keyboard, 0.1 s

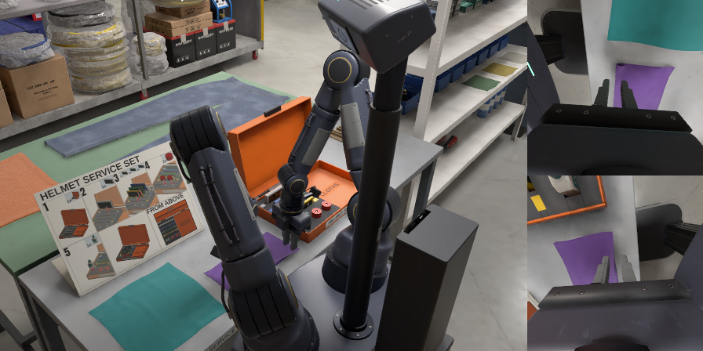R 78 918 1061, 0 100 0, 67 0 -74, 20. L -55 915 926, 0 100 0, -72 0 70, 20. Base. Camera 976, 0 54 84, 100 0 0

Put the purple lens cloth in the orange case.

R> a4 r4 s1 e4 z3 L> a21 r5 s9 z3
